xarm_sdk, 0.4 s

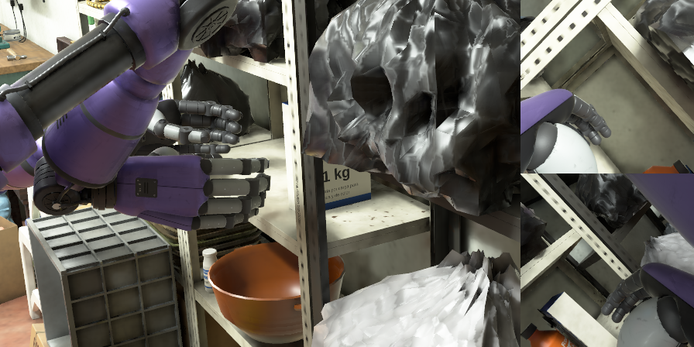R 662 -47 121, 91 39 -18, 39 -92 0, 92, tips 26 23 217, 37 141 220, 7 141 219, -22 142 213, -48 145 191. L 731 209 129, 61 -79 -9, -79 -61 0, 116, tips 26 -10 218, 37 -153 220, 7 -153 220, -22 -154 213, -48 -156 191. Camera 57 -1507 614, 39 87 -31, 90 -43 -7
right.set_servo_cartesian([662.2, -47.1, 120.8, 179.8, -79.9, 23.3])
right.set_gripper_position(465)
right.move_thumb(25.9, 23.0, 217.4)
right.move_index(36.5, 141.0, 219.9)
right.move_middle(7.0, 141.2, 219.5)
right.move_ring(-21.8, 142.4, 213.1)
right.move_little(-48.1, 145.3, 190.7)
left.set_servo_cartesian([731.1, 209.2, 129.2, 177.9, -85.0, -50.1])
left.set_gripper_position(588)
left.move_thumb(26.0, -10.4, 218.0)
left.move_index(36.5, -152.8, 219.5)
left.move_middle(6.7, -152.9, 219.7)
left.move_ring(-22.0, -154.2, 212.6)
left.move_little(-47.9, -155.6, 191.3)

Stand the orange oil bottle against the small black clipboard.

finish()
